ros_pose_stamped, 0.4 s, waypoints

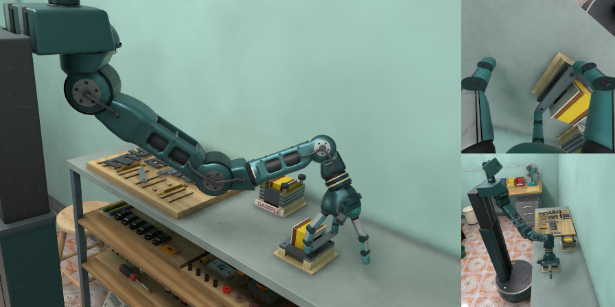R 505 -403 72, 0 0 -100, -12 99 0, 136, tips 0 -84 153, 63 36 153, -63 36 152. Base. Camera -315 -943 665, 61 71 -36, 77 -64 5
pose: {position: {x: 0.5045, y: -0.4035, z: 0.0718}, orientation: {x: 0.062, y: -0.998, z: 0.001, w: 0.000}}
gripper: {position: 0.1363}
thumb: {thumb_x: 0.0000, thumb_y: -0.0844, thumb_z: 0.1528}
index: {index_x: 0.0627, index_y: 0.0362, index_z: 0.1525}
middle: {middle_x: -0.0629, middle_y: 0.0363, middle_z: 0.1522}
base: {forward: 0.0000, left: 0.0000, turn_left: 0.000}

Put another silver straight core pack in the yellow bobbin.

pose: {position: {x: 0.5044, y: -0.4010, z: 0.0527}, orientation: {x: 0.062, y: -0.998, z: 0.001, w: 0.000}}
gripper: {position: 0.1215}
thumb: {thumb_x: 0.0000, thumb_y: -0.0845, thumb_z: 0.1527}
index: {index_x: 0.0511, index_y: 0.0292, index_z: 0.1541}
middle: {middle_x: -0.0498, middle_y: 0.0288, middle_z: 0.1541}
